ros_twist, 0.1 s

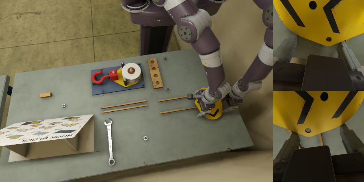R 498 83 35, -1 -3 -100, 100 0 -1, 94. L 497 223 37, 0 2 -100, -100 0 0, 94. Base. Camera 695 -278 816, -39 6 -92, 15 99 0

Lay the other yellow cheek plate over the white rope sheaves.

right_twist: {linear: {x: -0.012, y: -0.055, z: 0.025}, angular: {x: -0.04, y: 0.00, z: 0.14}}
right_gripper: {position: 0.094}
left_twist: {linear: {x: -0.039, y: -0.059, z: 0.017}, angular: {x: -0.04, y: 0.00, z: 0.13}}
left_gripper: {position: 0.094}
cmd_vel: {linear: {x: 0.000, y: 0.000}, angular: {z: 0.00}}
